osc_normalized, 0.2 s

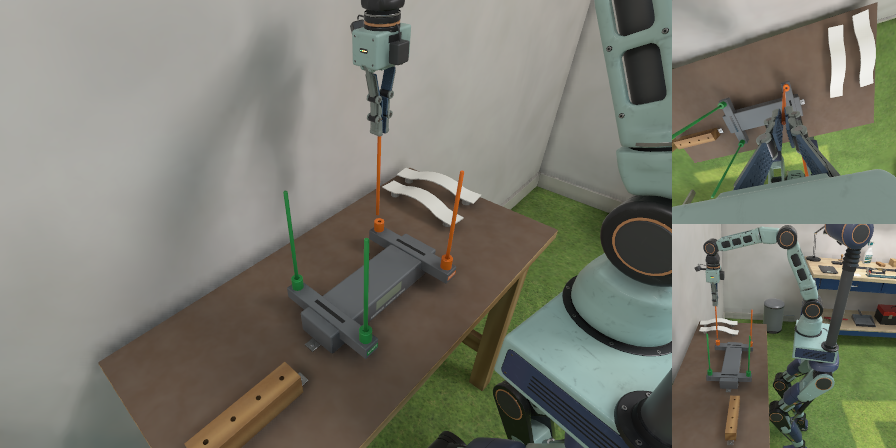R 536 15 337, -1 0 -100, 16 -99 0, 7. Base. Camera -63 535 704, 65 -44 -62, -58 -81 -4

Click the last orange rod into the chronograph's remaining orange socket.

[0.007, -0.035, -0.087, 0.000, 0.000, 0.000, 1.00, 0.000, 0.000, 0.000]
